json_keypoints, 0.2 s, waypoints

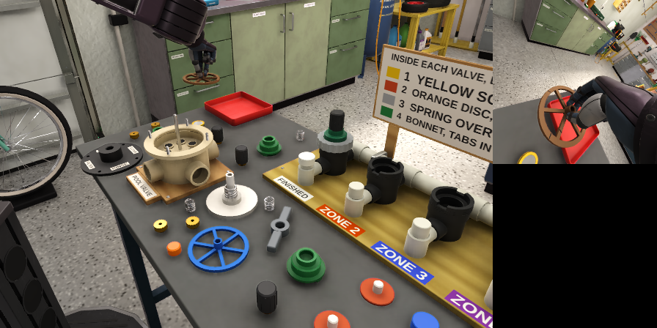R 483 -420 135, 0 0 -100, 93 -36 0, 6, tips 10 29 104, 20 48 105, 6 48 105, -8 36 47, -18 35 43. Base. Camera -565 -530 471, 85 0 -53, -3 -100 -5
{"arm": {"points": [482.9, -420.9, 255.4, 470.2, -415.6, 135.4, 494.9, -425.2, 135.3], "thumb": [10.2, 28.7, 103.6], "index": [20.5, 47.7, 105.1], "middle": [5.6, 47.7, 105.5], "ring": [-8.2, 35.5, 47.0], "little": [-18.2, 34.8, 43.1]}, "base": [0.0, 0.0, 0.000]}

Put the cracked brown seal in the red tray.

{"arm": {"points": [486.6, -471.1, 234.8, 477.8, -465.2, 114.8, 494.9, -475.6, 114.7], "thumb": [14.3, 47.6, 96.6], "index": [17.5, 38.0, 101.3], "middle": [5.0, 38.0, 100.6], "ring": [-8.2, 35.3, 46.9], "little": [-18.0, 34.8, 43.3]}, "base": [0.1, 0.0, 0.000]}
